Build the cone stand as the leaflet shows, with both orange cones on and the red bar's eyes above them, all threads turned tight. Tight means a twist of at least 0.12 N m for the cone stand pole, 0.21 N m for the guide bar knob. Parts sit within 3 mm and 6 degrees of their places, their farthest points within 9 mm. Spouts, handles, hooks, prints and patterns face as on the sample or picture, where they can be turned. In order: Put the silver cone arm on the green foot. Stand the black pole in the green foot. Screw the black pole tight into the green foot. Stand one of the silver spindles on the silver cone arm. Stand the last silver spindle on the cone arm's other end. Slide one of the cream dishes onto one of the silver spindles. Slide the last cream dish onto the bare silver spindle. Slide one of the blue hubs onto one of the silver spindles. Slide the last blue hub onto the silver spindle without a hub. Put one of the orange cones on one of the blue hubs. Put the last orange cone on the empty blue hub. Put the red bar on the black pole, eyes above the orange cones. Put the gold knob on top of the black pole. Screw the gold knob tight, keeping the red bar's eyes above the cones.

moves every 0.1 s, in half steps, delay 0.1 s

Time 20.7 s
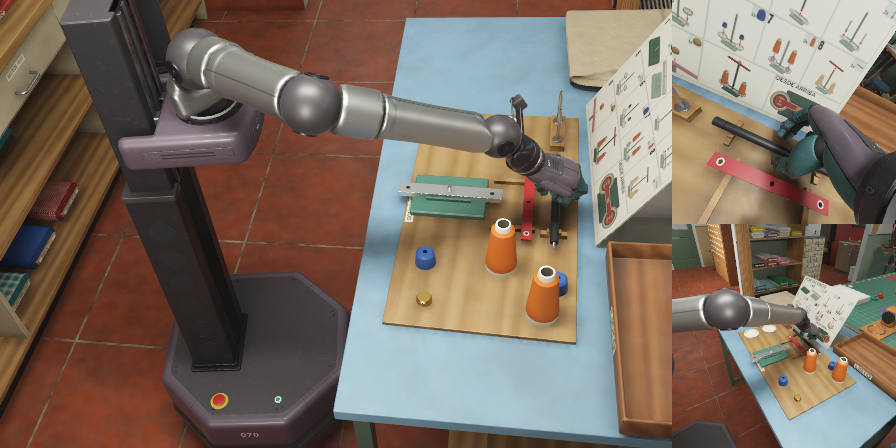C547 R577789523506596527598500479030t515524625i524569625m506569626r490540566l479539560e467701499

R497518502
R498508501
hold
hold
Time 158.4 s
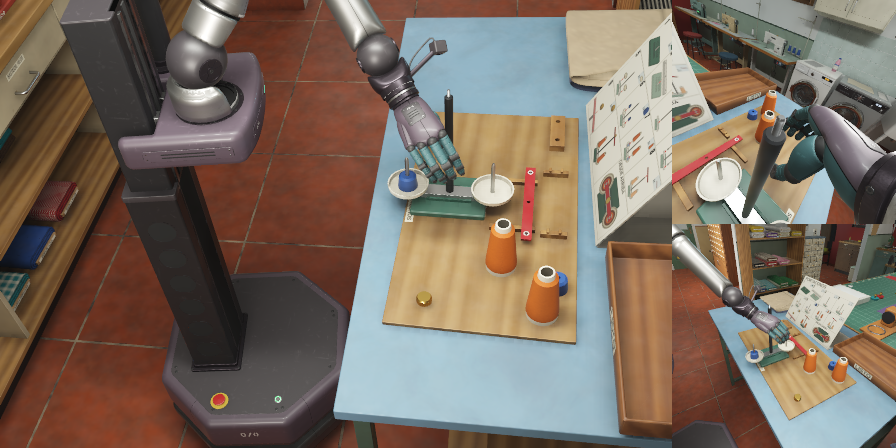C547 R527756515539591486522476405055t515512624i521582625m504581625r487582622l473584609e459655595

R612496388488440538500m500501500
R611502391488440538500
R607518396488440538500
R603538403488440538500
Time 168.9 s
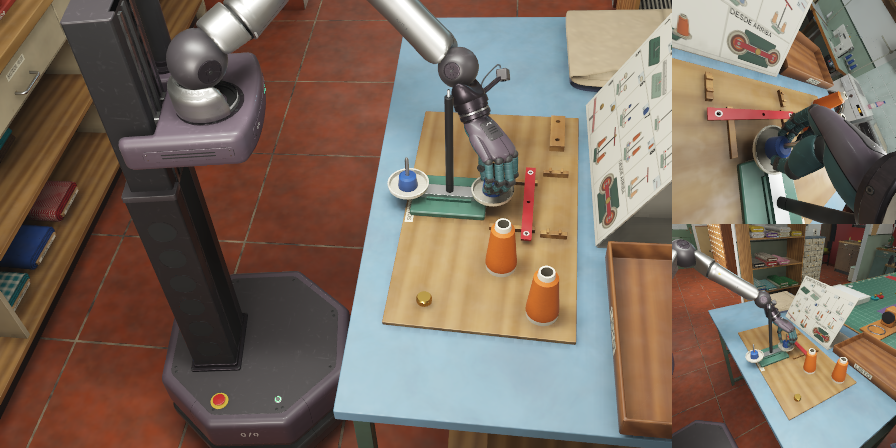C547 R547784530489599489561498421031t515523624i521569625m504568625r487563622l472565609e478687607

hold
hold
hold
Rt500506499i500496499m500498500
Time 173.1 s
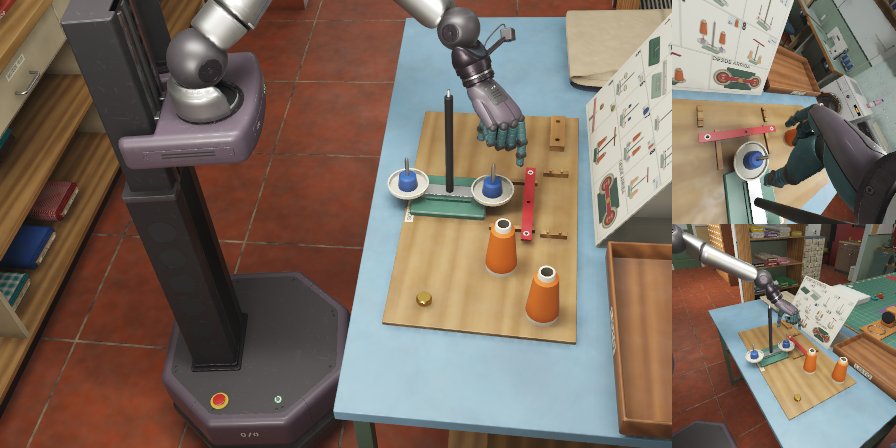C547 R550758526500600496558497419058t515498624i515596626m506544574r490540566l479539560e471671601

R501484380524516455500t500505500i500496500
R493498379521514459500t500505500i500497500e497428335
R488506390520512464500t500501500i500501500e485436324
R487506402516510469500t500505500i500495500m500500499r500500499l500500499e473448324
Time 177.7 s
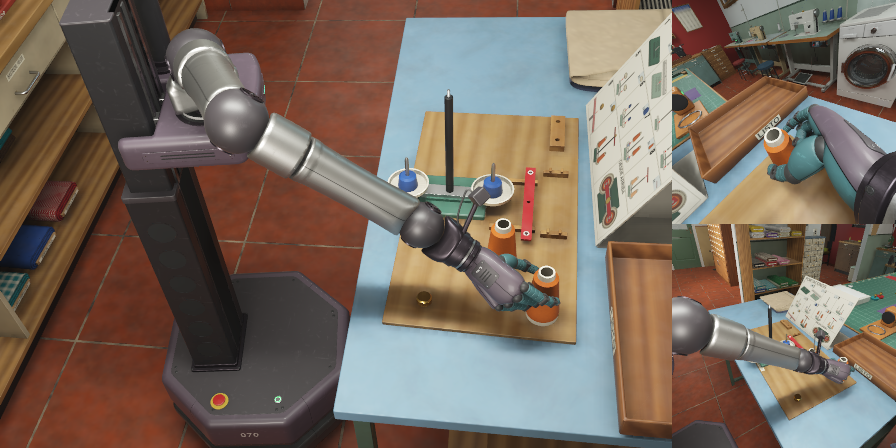C547 R557777458575561524530500405035t515513624i515581626m506543574r490540567l479539559e439694484

Rt500504500i500495500
Ri500495500
Rt500503500i500495500
Rt500504500i500494500
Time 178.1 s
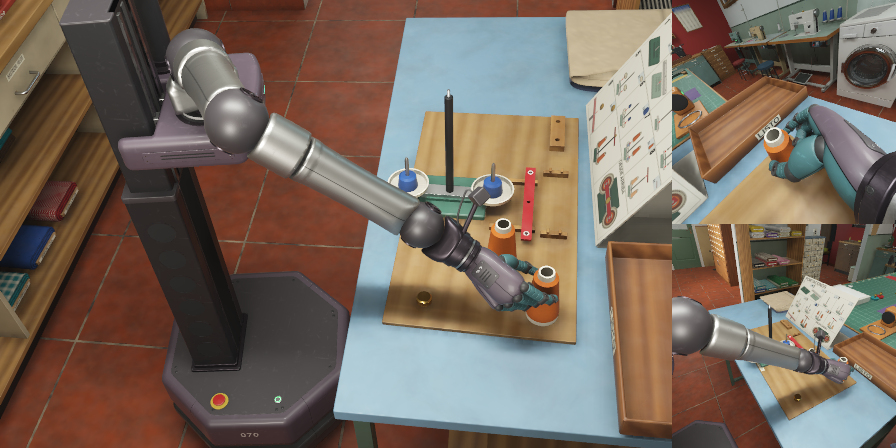C547 R557777458575561524530500405029t515516624i515577626m506543574r490540567l479539559e439694484

Rt500504500i500494500
Rt500502500i500497500r500500499
Rt501508499i501492499m500500499r500500498l500500499
Rt501513498i502487497m500500497r500500497l500500497
Rt501515497i502486496r500500497
Rt501517497i502484496m500500497r500500497l501500497
Rm500500497r500500497l501501498
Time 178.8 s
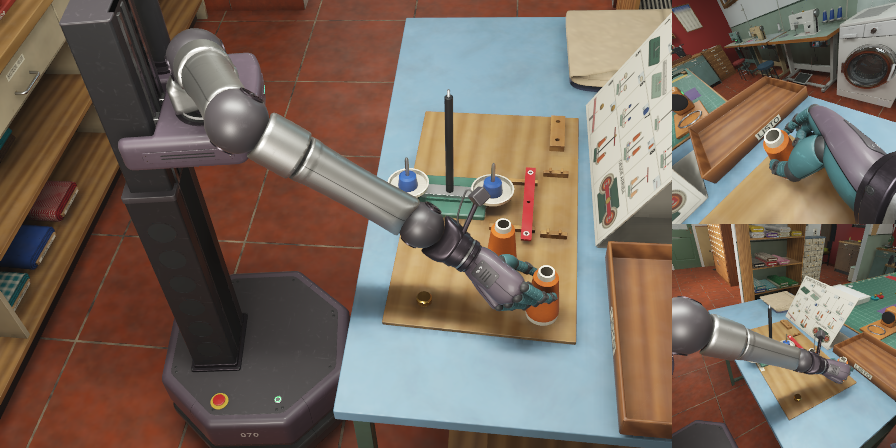C547 R557777458575561524530500405026t515518624i515573625m506543571r490540564l479539557e439694484

Rt501516497m500500497r500500497l501501498
Rm500500497r500500497l500500498
Rm500500497r500500497l500500498
hold
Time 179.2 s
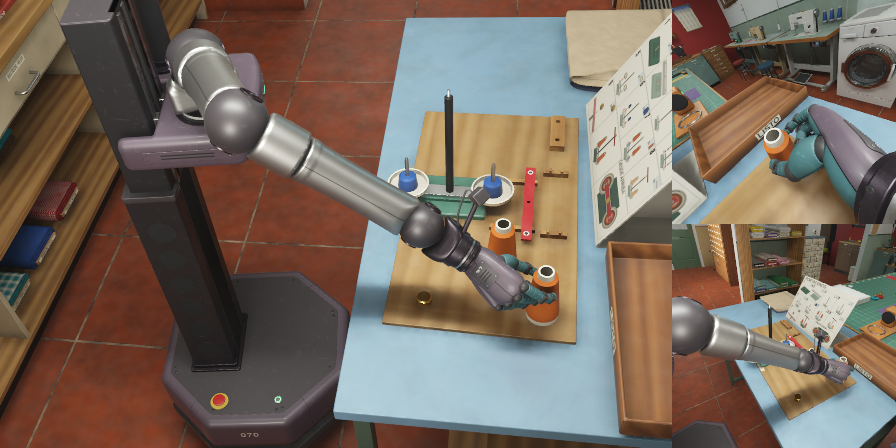C547 R557777458575561524530500405025t515518624i516573625m506543568r490540560l479540554e439694484

R499494503m500500497r500501498l500501498
R499478506
R500458512498496501500
R507446538498484501500m500501499r499501499l500501499
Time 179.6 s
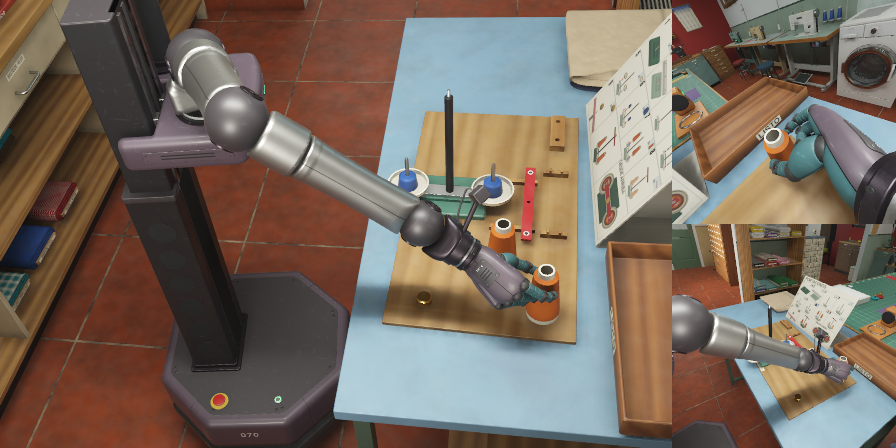C547 R557775459575561524531500405025t515518624i516573625m506543564r491541558l479540552e439692485

R514442569500472500500
R523442601500458500500
R529442623500450500500t502516497m500501499r500501499l500501500
R531442634500444500500
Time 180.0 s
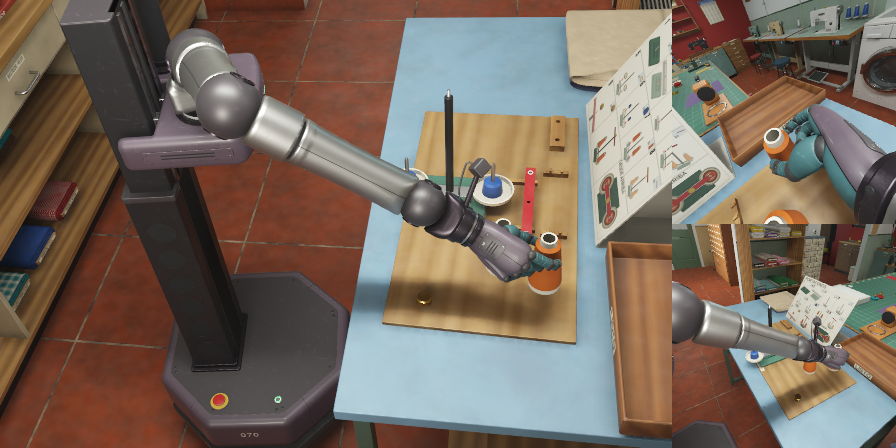C547 R560767471570562536546500411026t515518624i516573625m506544563r490541557l478541551e438688486

R527444639500442500500
R510442637500440500500
R488440637500440500500
R462440632500440500500
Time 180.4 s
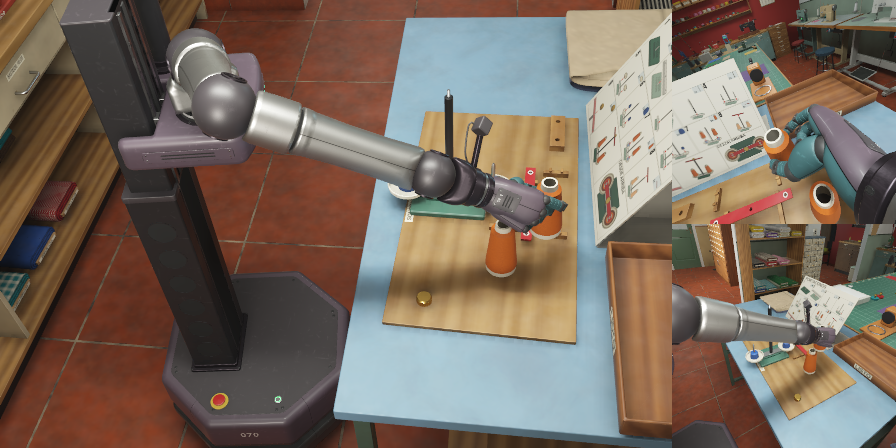C547 R563758494554562557573500431026t515518624i516573625m506545563r490542556l478542551e436688485

R444440626502442499500
R436442617502444499500
R437448607502448499500
R443462594500456500500
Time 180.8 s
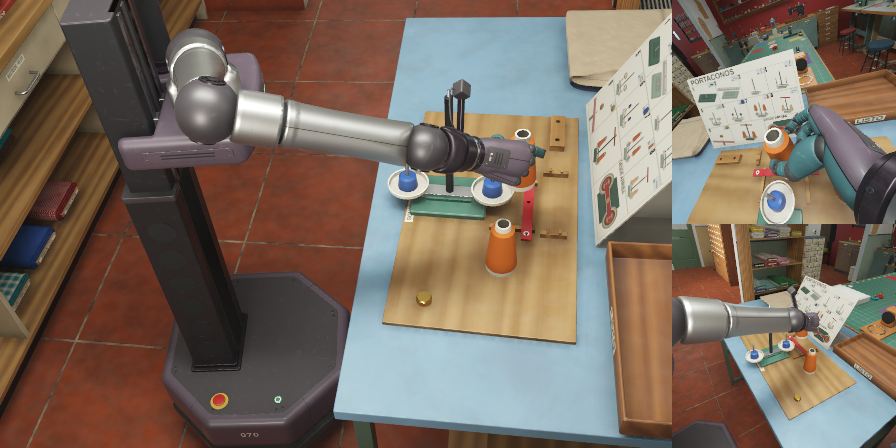C547 R554748516532562571591500458026t515518624i516573625m506545563r490542556l478542551e430687483

R452480579500464500500
R469504552500476500500
R484524527
R492524510
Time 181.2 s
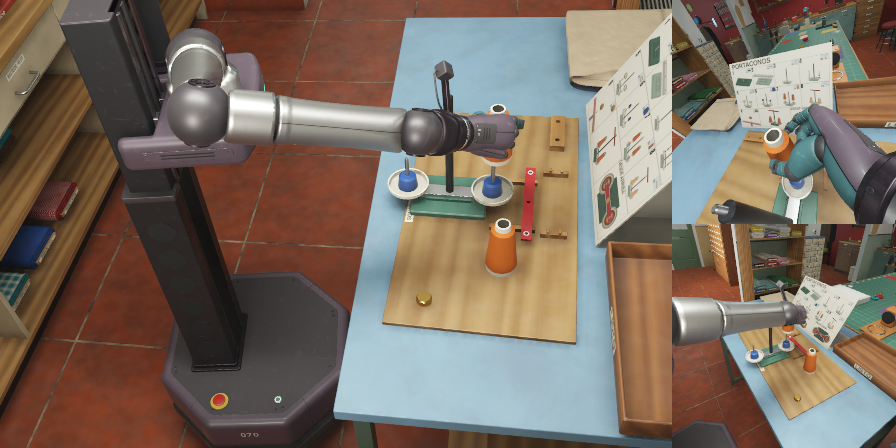C547 R547746528518562576597500477026t515518624i516573625m506545563r490542556l478542551e427688483

hold
R497504502
hold
hold
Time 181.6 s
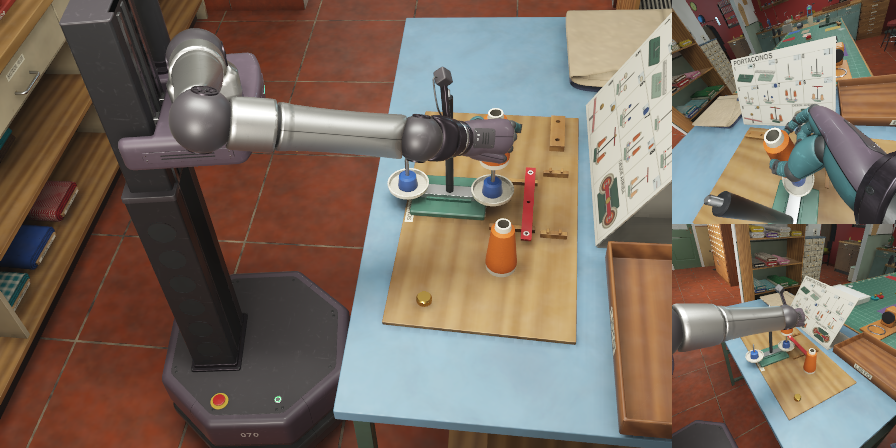C547 R546749528517562576598500478026t515518624i516573625m506545563r490542556l478542551e427690482

hold
R498512501500498500500
R498528501
R498546501501498502500
R500556500
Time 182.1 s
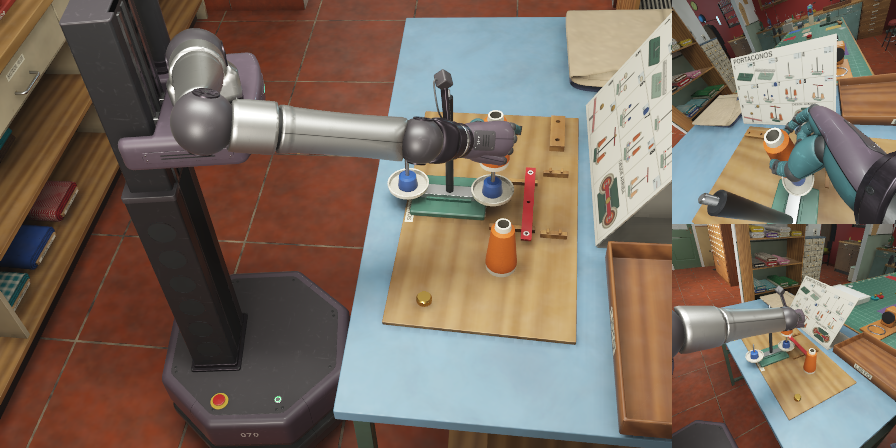C547 R546751528516562577598501479026t515518624i516573625m506545563r490542556l478542551e428692481

R498562501
R498562501
R497558502
R497550502
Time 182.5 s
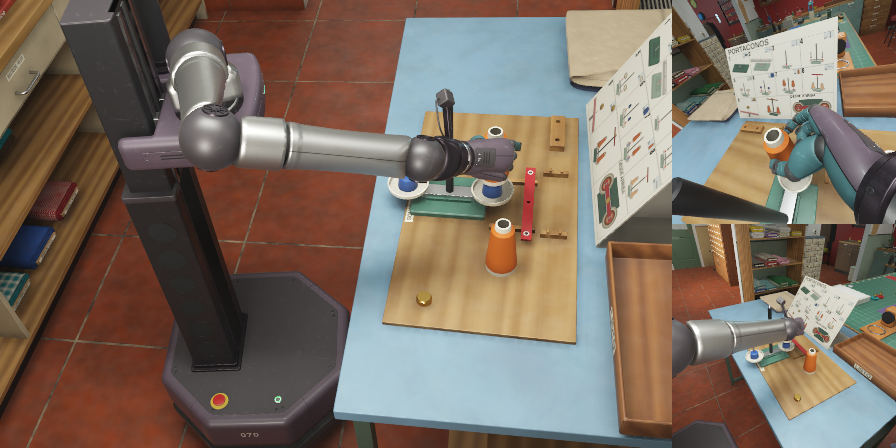C547 R546762528516562577598501479026t515518624i516573625m506545563r490542556l478542551e430701479

R497538502
R498528501
R498518501
hold
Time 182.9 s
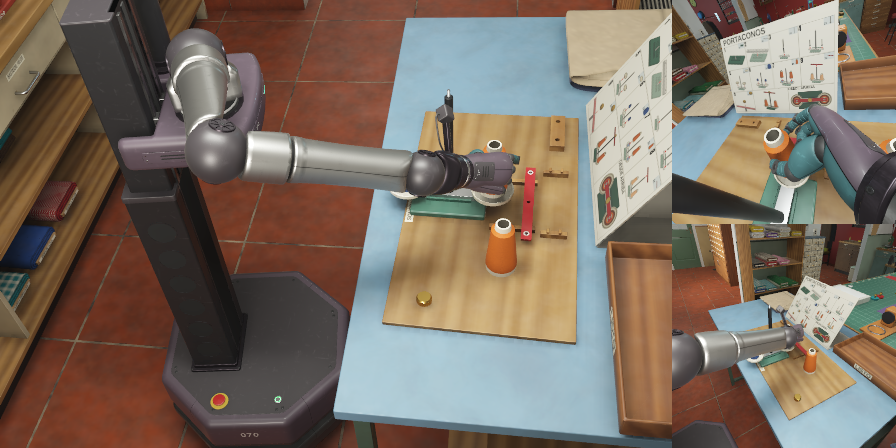C547 R546768528516562577598501479026t515518624i516573625m506545563r490542556l478542551e430705479

hold
hold
hold
Rt501508499i500492499
Rt499500500i500499500
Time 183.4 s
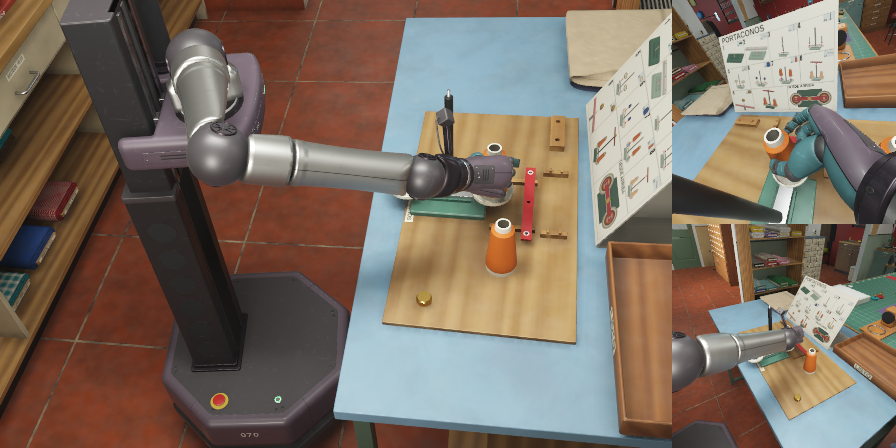C547 R546769528516562577598501479026t515518624i516573625m506545563r490542556l478542551e430706479

Rt500498500i500502500
Rt500496500i500504500
Rt500490500i500511500m500499503r500499502l500499501
Rt500488500i500513500m500499507r500497503l501498505
Rt500491500i500510500m500498507r500499506l500499503
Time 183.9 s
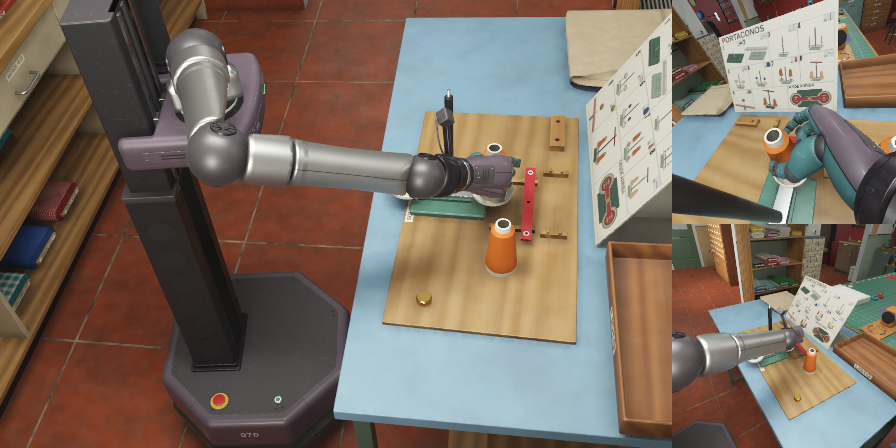C547 R546769528516562577598501479034t515513625i515579625m506545563r490542557l478542551e430706479

Rt500497500i500504500m500499507r500499504l501499506
Rm500500505r500499503l500499504
Rr500500502
Rm500501502r500500502
